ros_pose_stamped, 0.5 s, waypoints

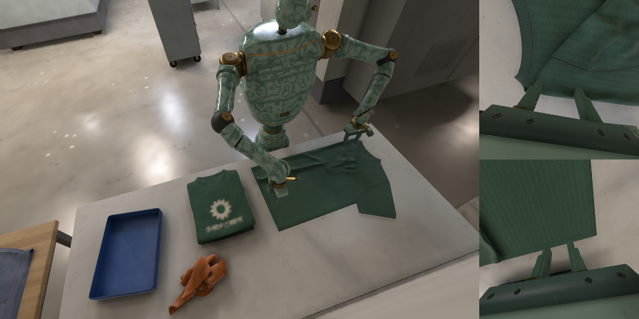R 543 -200 901, 9 1 -100, 100 0 9, 30. L 314 352 849, 1 0 -100, -10 -99 -1, 60. Base. Camera 981 -448 1853, -60 12 -79, 29 95 -7
right_pose: {position: {x: 0.5428, y: -0.2005, z: 0.9007}, orientation: {x: 0.705, y: 0.708, z: 0.035, w: 0.031}}
right_gripper: {position: 0.0302}
left_pose: {position: {x: 0.3139, y: 0.3516, z: 0.8490}, orientation: {x: -0.999, y: 0.050, z: -0.003, w: 0.002}}
left_gripper: {position: 0.0598}
base: {forward: 0.0000, left: 0.0000, turn_left: 0.000}

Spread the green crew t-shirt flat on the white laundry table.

right_pose: {position: {x: 0.5429, y: -0.2005, z: 0.9006}, orientation: {x: 0.705, y: 0.708, z: 0.035, w: 0.031}}
left_pose: {position: {x: 0.3266, y: 0.3596, z: 0.8529}, orientation: {x: -0.969, y: 0.248, z: -0.003, w: 0.001}}
left_gripper: {position: 0.0568}
base: {forward: 0.0000, left: 0.0001, turn_left: 0.000}
